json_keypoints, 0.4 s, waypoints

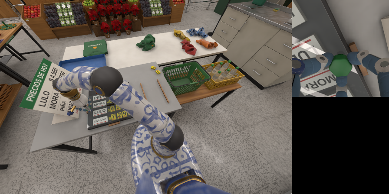R 419 422 54, -2 0 -100, 83 55 -2, 24, tips 0 -19 146, 18 9 146, -16 12 146. Base. Camera 7 131 668, 52 -17 -84, -30 -95 0
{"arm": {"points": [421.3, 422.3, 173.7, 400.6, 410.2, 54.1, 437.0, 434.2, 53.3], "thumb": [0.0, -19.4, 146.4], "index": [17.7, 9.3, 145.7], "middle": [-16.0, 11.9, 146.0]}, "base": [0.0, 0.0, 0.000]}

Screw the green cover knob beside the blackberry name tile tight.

{"arm": {"points": [421.5, 421.1, 175.4, 404.5, 424.5, 55.8, 432.1, 416.8, 55.1], "thumb": [0.0, -3.2, 138.6], "index": [-2.3, 0.3, 134.7], "middle": [2.0, -5.1, 134.0]}, "base": [0.0, -0.2, 0.000]}
